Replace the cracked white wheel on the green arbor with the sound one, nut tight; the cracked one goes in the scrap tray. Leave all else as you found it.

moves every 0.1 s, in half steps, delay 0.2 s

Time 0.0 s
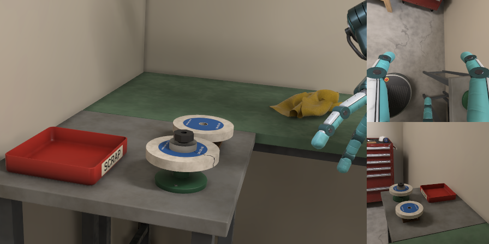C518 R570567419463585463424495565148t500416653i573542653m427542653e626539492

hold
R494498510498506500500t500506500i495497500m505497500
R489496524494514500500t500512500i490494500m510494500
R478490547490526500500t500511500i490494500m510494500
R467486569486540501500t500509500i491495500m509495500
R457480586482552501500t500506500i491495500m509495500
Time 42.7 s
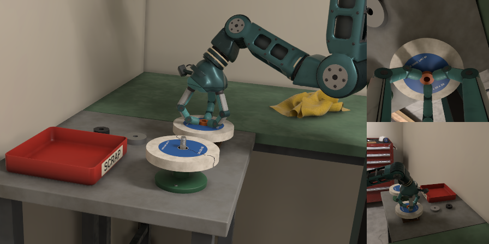C518 R519594536500600500598500522025t500478635i517510635m483510636e587550499

Rt500493500i507504500m493504500
Rt500495501i506504501
Rm496502501
R500498500t500500501
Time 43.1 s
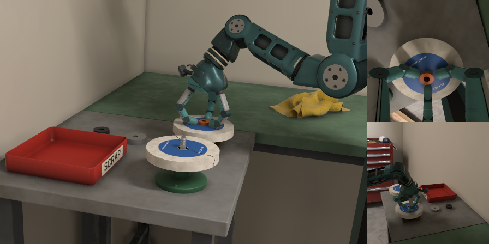C518 R520594536500600500598500522038t500471635i523513635m477513636e587550499

R500488500t500498501i498499499m502499499
R500476500t500501500i494497497m506497497
R500464500t500501500i501500500m499500500
R499456497500498500500t500499500i505503501m496502501
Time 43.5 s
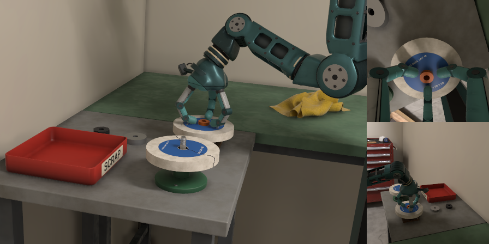C518 R520592535500600500598500522040t500470637i524514636m476514636e587550499

R494458483500490500500t500494504i511506508m490506508
R489464462500482500500t500489511i511507513m489506513
R484472434500476500500t500484515i511507514m488507514
R477476413500474500500t500482511i513508509m486508509
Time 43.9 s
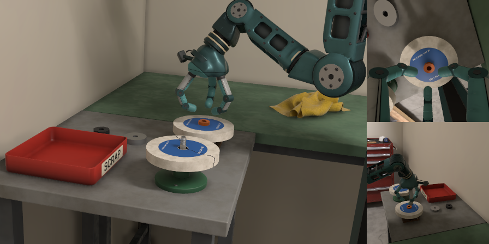C518 R519584533500600500596500527050t500467639i529517640m471517640e585550501

R474480403498470499500t500481505i516509505m483510505
R475482401498468499500t500481501i518510502m482510502
R475484401498466499500t500482500i518510501m483510501
R473486400498466499500t500482500i517510500m484509500
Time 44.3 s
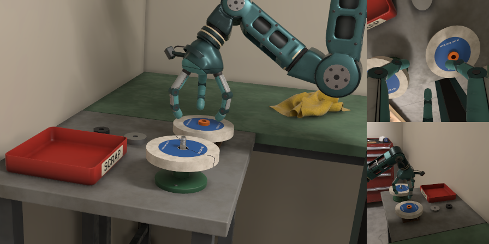C518 R514579515500600500589500546092t500445652i546527652m453527652e585550502

R474490405497468501500t500485500i516509500m484509500
R476494410497468501500t500488501i513508500m487508500
R479498424498468499500
R484502441500470500500t500494500
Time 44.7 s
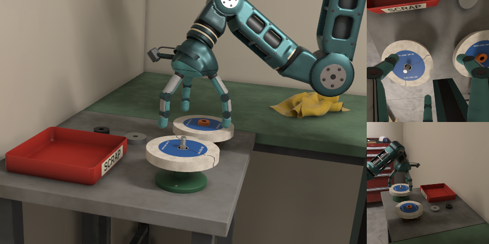C518 R509576494500600500575500566139t500422653i568539653m432539653e581550503

R488508464499474502500t500496499
R494510481497480501500t500498499
R498506493498488499500
Rt500501500
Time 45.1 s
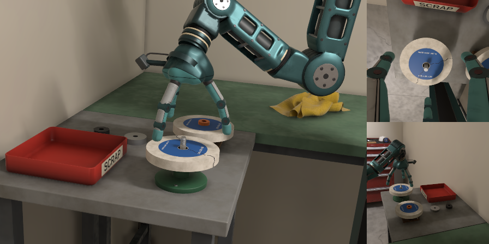C518 R506577483500600501560499580148t500415653i573542653m427542653e575550503

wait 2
Rt500499499i501501499m499501499
R500500500t500492496i507504496m493504496
Rt500483490i514508491m485508491
Rt500478486i518511487m481511487
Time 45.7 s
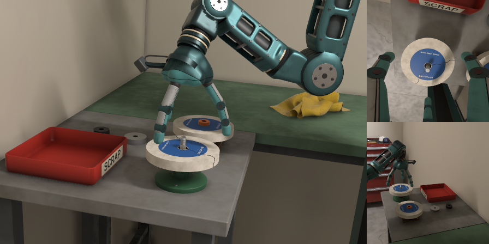C518 R506577482500600500557500582148t500416652i573542653m427542653e574550503

Rt500483487i516509488m484509488
hold
Rt500498496
Rt500500499
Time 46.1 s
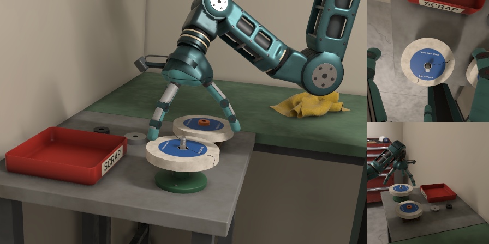C518 R506577482500600500557500582148t500394639i590552641m409552641e574550503

hold
R500506500t500508508i494497503m506497503
R500516500t500513510i489494507m511494507
R500532500t500513510i490494507m510494507
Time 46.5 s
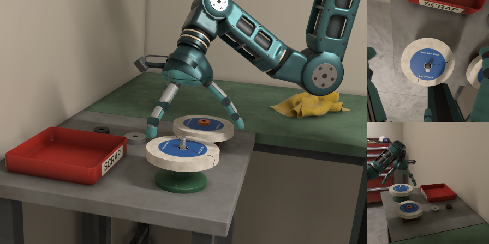C518 R506577482500600500557500582148t500392636i595555638m405555638e574550503

R500546500t500511508i491495507m509495507
R502548501t500502501i495497504
R502538501t500502501i495497504m505497504
R500524500499500502500t500506503i492495505m508495505
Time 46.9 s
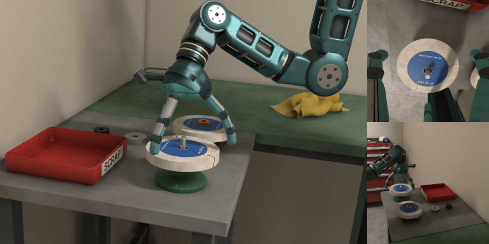C518 R506585482501600500557499582148t500407648i583548646m417548646e576550503

R500514500t500510505i489494505m512493505
R500508500t500510504i489494504m511494504
Rt500508502i492495502m508495502
Rt500505501i494496501m505497501
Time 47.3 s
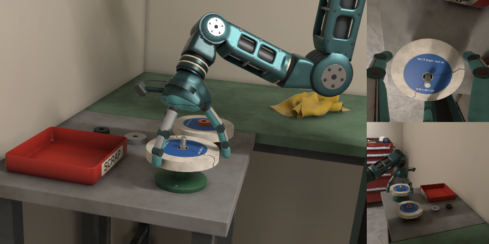C518 R506590482500600500557500582148t500414651i574542651m427542651e579550503

Rt500498499i497498501m503498501
Rt500504502i482490505m518490505
R500494500t500518504i466480504m534480504
R498486499t500528505i454474502m545474502
R498470499
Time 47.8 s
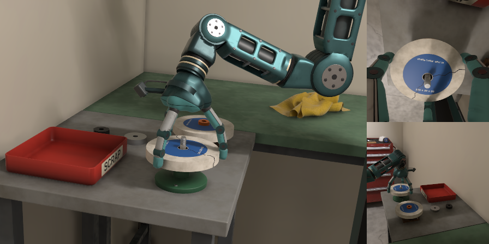C518 R506590482500600500557500582145t500417652i569540652m431540652e579550503

R498450499
R500442500m544475501
R500442500t500525504i457475501m543475501
R490452503500502500500i458475501m542475501
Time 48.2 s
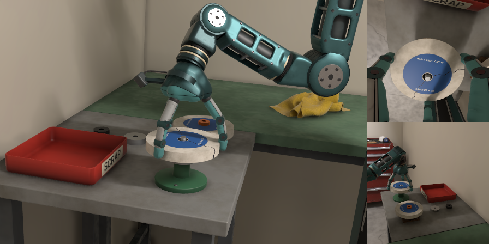C518 R505584482500600500557500582142t500419652i568539653m432539653e578550503

R472466507500506500500
R446480514500510500500t500523504i459476502m541476502
R420492521500512500500
R402502528500514500500i460477502m540477502
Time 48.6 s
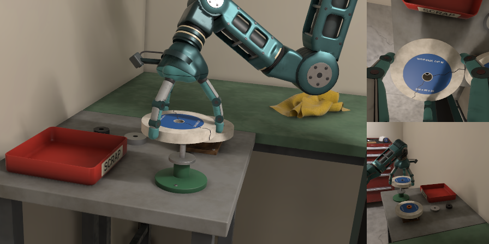C518 R502575483500600500559500581142t500419652i568539652m432539653e571549502

R396508527500516500500t500522504
R398512528500516500500i461477502m539477502
R398512528499516502500
R400514527499518502500
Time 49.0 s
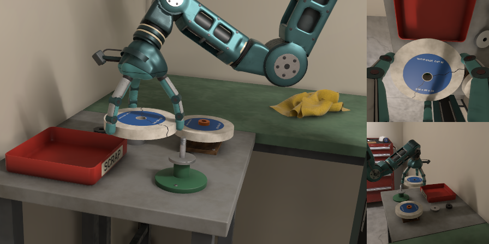C518 R481577489501600500568500574143t500419652i568539652m432539653e555546503

R400516527501518503500
R401520525501516503500
R405522525501516503500
R417524522501516503500
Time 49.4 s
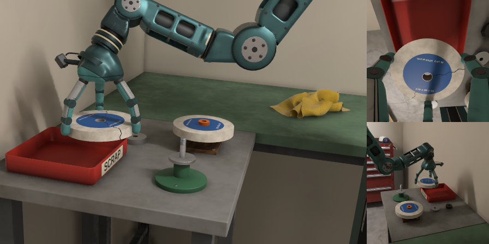C518 R459582495501600500576499565143t500419652i568539652m432539653e539539504

R435524519499514504500
R457520512499514504500
R479516505501512503500
R492508499501508503500
